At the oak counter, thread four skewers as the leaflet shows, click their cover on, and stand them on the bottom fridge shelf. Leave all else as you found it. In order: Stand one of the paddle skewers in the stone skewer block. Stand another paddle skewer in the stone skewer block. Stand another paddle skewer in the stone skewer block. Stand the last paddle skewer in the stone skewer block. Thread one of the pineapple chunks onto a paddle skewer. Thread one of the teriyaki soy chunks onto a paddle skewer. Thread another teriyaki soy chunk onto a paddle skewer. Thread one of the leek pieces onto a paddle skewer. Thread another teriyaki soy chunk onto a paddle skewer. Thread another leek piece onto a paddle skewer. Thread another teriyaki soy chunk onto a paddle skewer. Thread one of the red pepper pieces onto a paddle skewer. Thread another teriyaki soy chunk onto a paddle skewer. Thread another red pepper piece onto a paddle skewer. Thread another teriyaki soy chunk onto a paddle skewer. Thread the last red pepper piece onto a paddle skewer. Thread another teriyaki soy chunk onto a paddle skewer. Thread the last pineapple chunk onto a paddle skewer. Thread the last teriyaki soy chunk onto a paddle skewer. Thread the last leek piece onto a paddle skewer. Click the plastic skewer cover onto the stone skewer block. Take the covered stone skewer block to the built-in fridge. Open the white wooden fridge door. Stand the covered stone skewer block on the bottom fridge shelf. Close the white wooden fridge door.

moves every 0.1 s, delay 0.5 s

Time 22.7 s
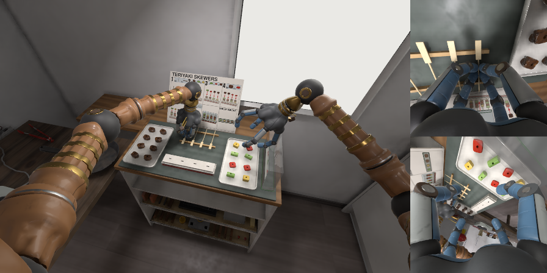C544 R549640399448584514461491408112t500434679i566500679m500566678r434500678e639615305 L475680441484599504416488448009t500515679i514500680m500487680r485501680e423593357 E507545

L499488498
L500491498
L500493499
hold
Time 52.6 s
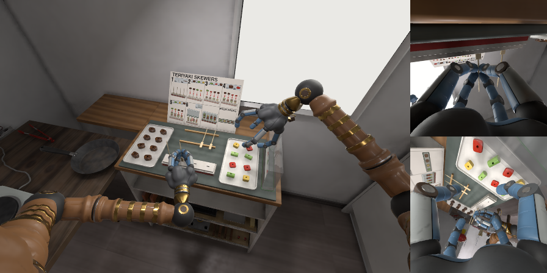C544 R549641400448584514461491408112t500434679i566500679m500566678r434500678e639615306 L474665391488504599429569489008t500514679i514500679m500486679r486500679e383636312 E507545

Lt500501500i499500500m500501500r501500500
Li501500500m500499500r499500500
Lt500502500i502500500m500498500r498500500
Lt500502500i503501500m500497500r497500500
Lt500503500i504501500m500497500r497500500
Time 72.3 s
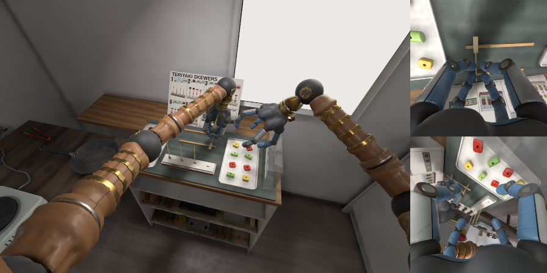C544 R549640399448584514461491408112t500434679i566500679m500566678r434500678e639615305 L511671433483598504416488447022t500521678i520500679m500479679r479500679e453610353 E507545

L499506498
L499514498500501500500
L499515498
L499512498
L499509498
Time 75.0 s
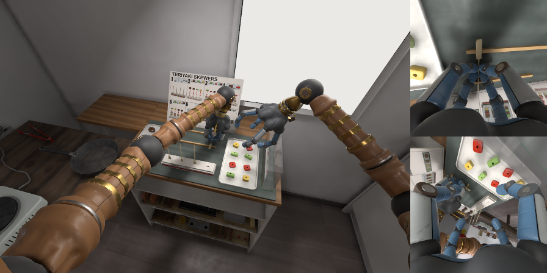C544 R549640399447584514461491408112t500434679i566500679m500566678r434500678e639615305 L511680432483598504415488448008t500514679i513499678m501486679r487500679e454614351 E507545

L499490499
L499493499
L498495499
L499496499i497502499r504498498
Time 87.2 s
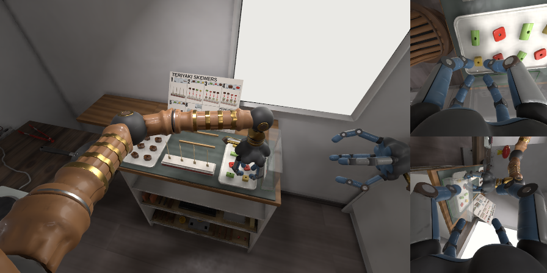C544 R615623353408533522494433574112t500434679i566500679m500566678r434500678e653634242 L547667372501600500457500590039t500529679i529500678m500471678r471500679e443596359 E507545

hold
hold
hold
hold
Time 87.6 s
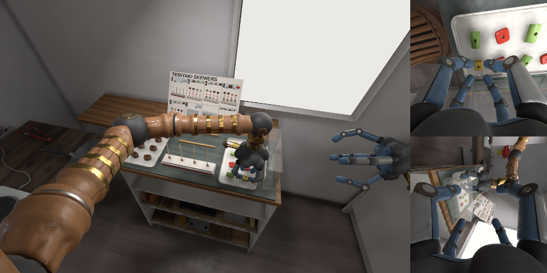C544 R615623353408533522494433574112t500434679i566500679m500566678r434500678e653634242 L547672372500600500457500590039t500529679i529500678m500471678r471500679e443598358 E507545

hold
R498499499
hold
R498498499
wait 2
L499501499500497500500
L499503499500493500500
L499504499500490500500
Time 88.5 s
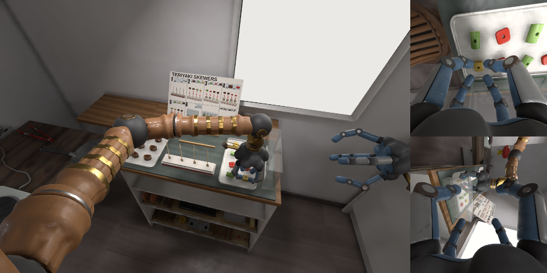C544 R614623353408533522494433574112t500434679i566500679m500566678r434500678e653634242 L547673372500600500457500590039t500529679i529500678m500471678r471500679e443598358 E507545

L499505499500488500500
L499505499500488500500
L499505498500490500500
L500506499500493500500
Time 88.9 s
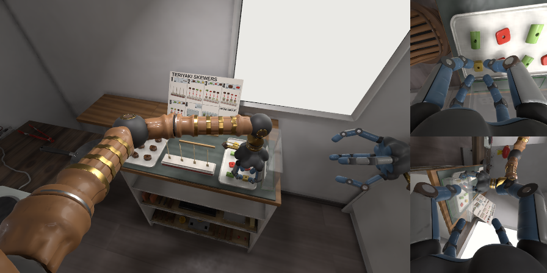C544 R614623353408533522494433574112t500434679i566500679m500566678r434500678e653634242 L547673372500600500455500589039t500529679i529500678m500471678r471500679e443598358 E507545

L500508499500496500500
L499508499
L499506499
hold
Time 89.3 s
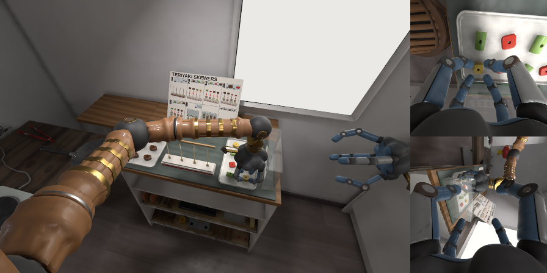C544 R614623353408533522494433574112t500434679i566500679m500566678r434500678e653634242 L547676372500600500441500581039t500529679i529500678m500471678r471500679e444601357 E507545

hold
L499500499
hold
hold
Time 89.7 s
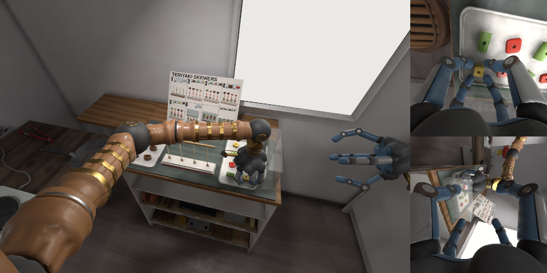C544 R614623353408533522494433574112t500434679i566500679m500566678r434500678e653634242 L547679372500600499435500576039t500529679i529500678m500471678r471500679e444604356 E507545

hold
Lt500495500i495500500m500505500r505500500
Lt500489500i490500500m500510500r510500500
Lt500488500i489500500m500511500r511500500
Lt500501500i491500500m500499500r512500500
Lt500498498i497500498m500504498r502500498
L498501499t500495496i495500496m500508495r505500496
L498501499500499500500t500490496i490500493m500513494r509500493
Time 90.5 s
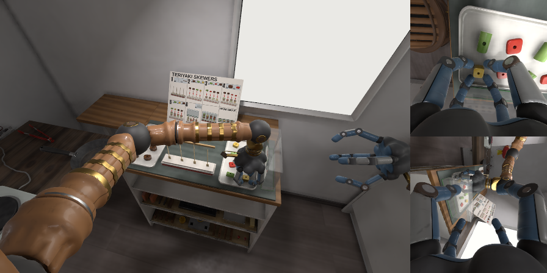C544 R614623353408533522494433574112t500434679i566500679m500566678r434500678e653634243 L547680372500600500435500576035t500527679i528500679m500473679r473500679e444604356 E507545

Lr510500494
hold
Lm500512494
L499495499e503494502
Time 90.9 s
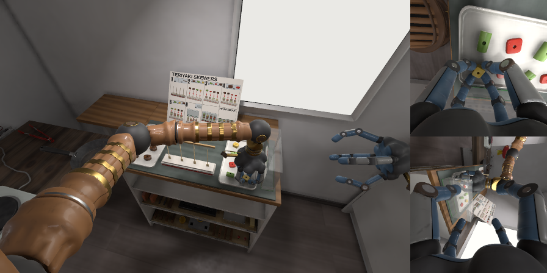C544 R614623353408533522494433574112t500434679i566500679m500566678r434500678e653634243 L548680372500600500435500576028t500523679i521500680m500475679r480500680e444604356 E507545

L499487499i491499495
L496478500
L490470502500499500500
L480464506500497500500
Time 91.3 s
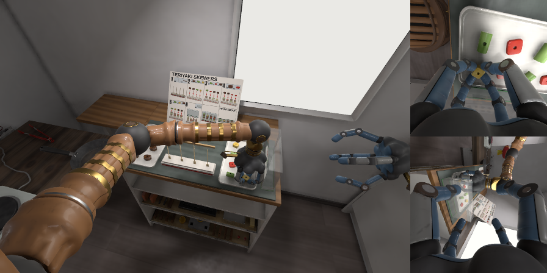C544 R614623353408533522494433574112t500434679i566500679m500566678r434500678e653634242 L547680372500600500435500576024t500520678i520500678m500477678r481500678e444604356 E507545

L468463509500496500500e473483504
L461463511500496500500e467482503
L459464512499496500500e466483501
L460464512499496500500t500493496r508500496
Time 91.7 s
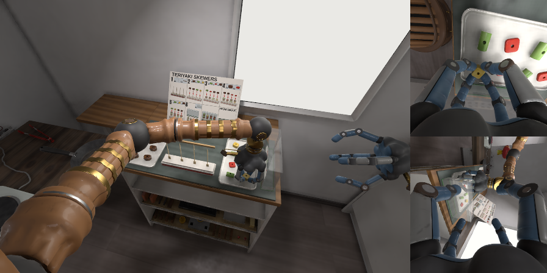C544 R614623353408533522494433574112t500434679i566500679m500566678r434500678e653634242 L547675372500600500435500576024t500520678i520500678m500477678r481500678e443601357 E507545

L461465512500497500500
L463467511500497501500
L467470510499497501500
L471474508499497501500e482484498
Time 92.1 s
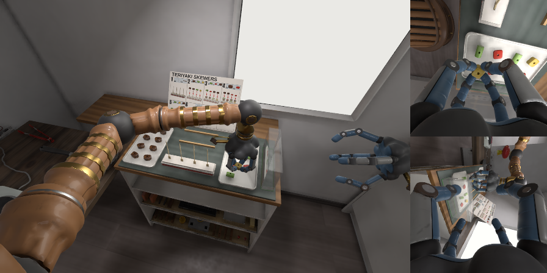C544 R614623353408533522494433574112t500434679i566500679m500566678r434500678e653634242 L535659375500600501431500572024t500520678i520500678m500477678r481500678e431594358 E507545

L475478507e482473499
L480482505500498500500e484470499
L484485504500498500500e490479499
L488489502t500492496i492498496m499512494r508501496
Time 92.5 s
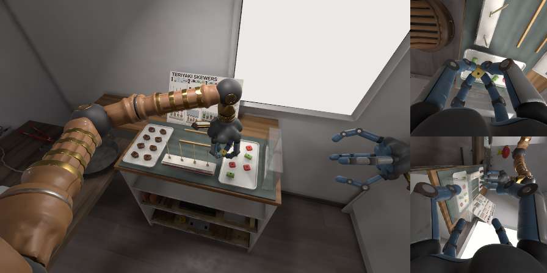C544 R615623353408533522494433574112t500434679i566500679m500566678r434500678e654634242 L518644381501600501427500568024t500520678i520500678m500477678r481500678e417587357 E507545

L492493502
hold
L498499499
hold
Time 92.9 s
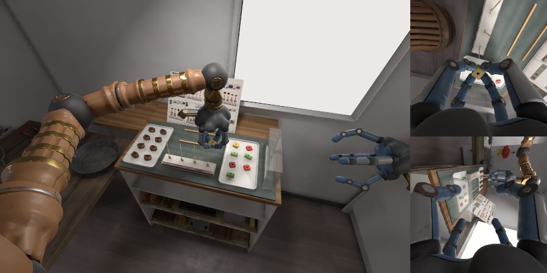C544 R615623353408533522494433574112t500434679i566500679m500566678r434500678e654634242 L508635384500600500425500566024t500520678i520500678m500477678r481500678e408578356 E507545

hold
L498499499
hold
hold
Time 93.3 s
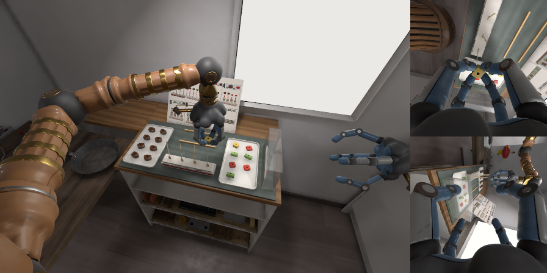C544 R615623353408533522494433574112t500434679i566500679m500566678r434500678e654634242 L504632385500600500424500565023t500520678i520500678m500477678r481500678e405575355 E507545

hold
L499506498
L499513497
L498515497
L498513498
L498511498
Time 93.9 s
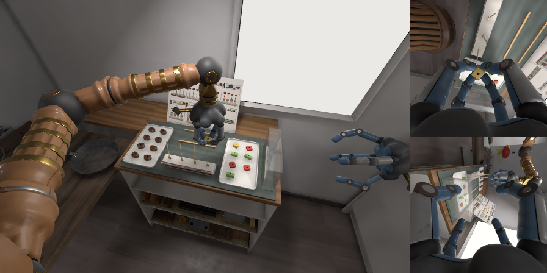C544 R615623353408533522494433574112t500434679i566500679m500566678r434500678e654634242 L504632385500600500424500565023t500520678i520500678m500477678r481500678e405575355 E507545

L499510498
L499509499m499513494r507500497
L499508499
L499508499
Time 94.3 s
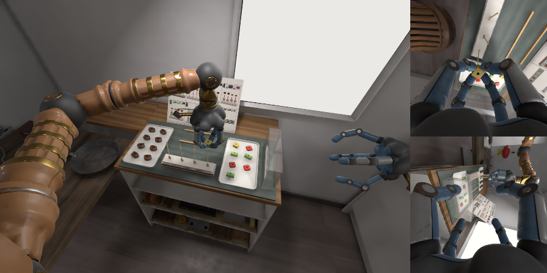C544 R615623353408533522494433574112t500434679i566500679m500566678r434500678e653634242 L504637384500600500424500565023t500520678i520500678m500477678r481500678e405578355 E507545

L499510499
L499516499e502505500
L499522500
L499528501
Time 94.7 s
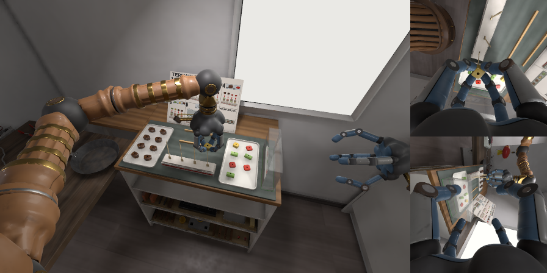C544 R615623353408533522494433574112t500434679i566500679m500566678r434500678e654634242 L504641384500600500424500565023t500520678i520500678m500477678r480500678e404581354 E507545

L499533500
L499532500t500491495i493499497m500513493
L499528500
L499522500
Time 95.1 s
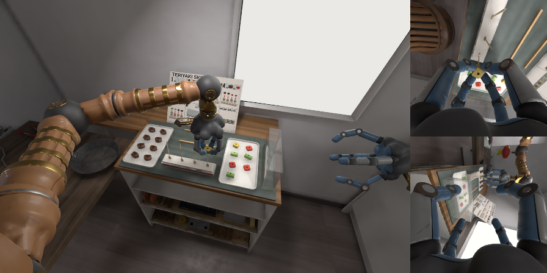C544 R615623353408533522494433574112t500434679i566500679m500566678r434500678e654634242 L504647384500600500424500565024t500520678i520500678m499477678r480500678e404583354 E507545

L499517500e502507499
L499511499e502503500
L499505499
L499502499
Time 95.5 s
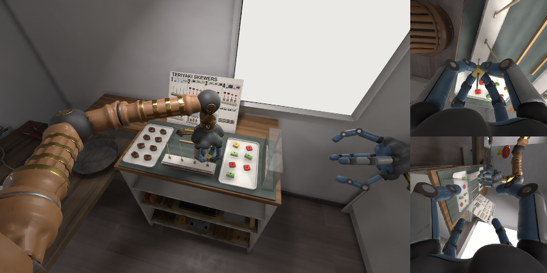C544 R615623353408533522494433574112t500434679i566500679m500566678r434500678e654634242 L504660385500600500424500565024t500520678i520500678m499477678r480500678e405591353 E507545

hold
hold
Lt500494497i495499497m499510495r505500497
Lt500498499i498500499m500504498r502500499
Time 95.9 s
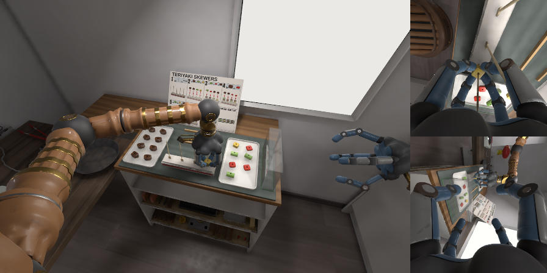C544 R615623353408533522494433574112t500434679i566500679m500566678r434500678e654634242 L504668385500600500424500565023t500520678i520500678m500477678r480500678e405594352 E507545

L499499499t500501500i501500500m500499500r499500500
Lt500501500i501500500m500499500r499500500
Lt500502500i502500500m500498500r498500500
Lt500502500i502500500m500498500r498500500
Lt500506500i506500500m500494500r493500500
Lt500510500i510500500m500491500r489500500
Lm500494500
Li506500501
